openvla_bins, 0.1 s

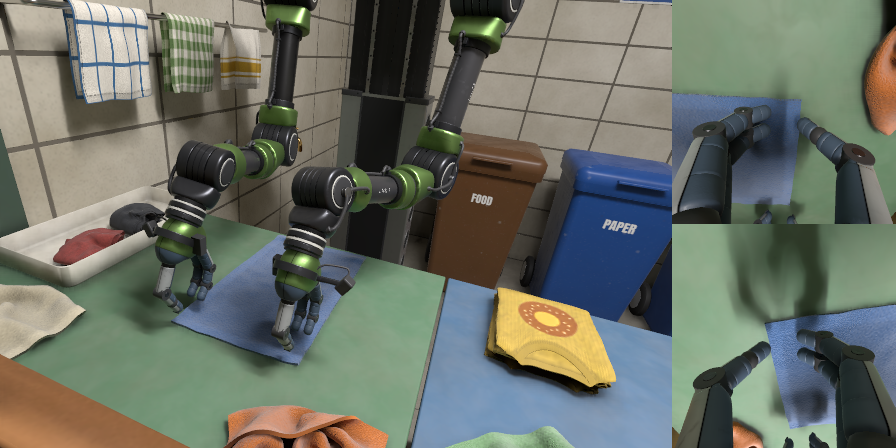R -263 130 670, -9 90 42, 39 -36 85, 28, tips 0 -23 145, 12 22 146, -12 22 147. L -65 176 613, -8 90 43, -38 37 -85, 28, tips 0 23 145, 12 -22 146, -12 -22 146. Base. Camera 1273, 8 -90 -43

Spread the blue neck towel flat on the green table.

128 132 130 128 128 128 58 128 128 128 128 128 128 128 128 128 127 133 130 128 128 128 58 128 128 128 128 128 128 128 128 128 128 128 128
